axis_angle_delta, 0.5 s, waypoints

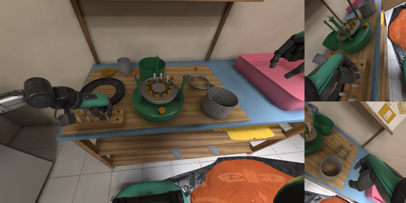R 401 -432 272, -1 0 -100, 100 -1 -1, 24, tips 15 20 125, 15 73 126, 7 43 74, -10 40 66, -21 39 59. L 416 152 64, 0 0 -100, -61 79 0, 0, tips 15 -37 126, 16 -57 127, 6 -43 74, -10 -40 66, -21 -39 59. Base. Head -6 40. Camera 149 -6 446, 65 -8 -75, -10 -100 2

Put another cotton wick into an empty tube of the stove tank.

right position: 0.0 0.0 0.0; gripper: 2.4; thumb: 0.0 0.0 0.0; index: 0.0 0.0 0.0; middle: 0.0 0.0 0.0; ring: 0.0 0.0 0.0; little: 0.0 0.0 0.0
left position: 0.0 0.0 2.1; thumb: 0.1 -0.9 -0.4; index: 0.1 0.9 -0.4; middle: 0.0 0.0 -0.5; ring: 0.0 0.0 -0.5; little: 0.1 0.0 -0.3
base: 0.0 0.0 0.0
head: -0.1 -0.1
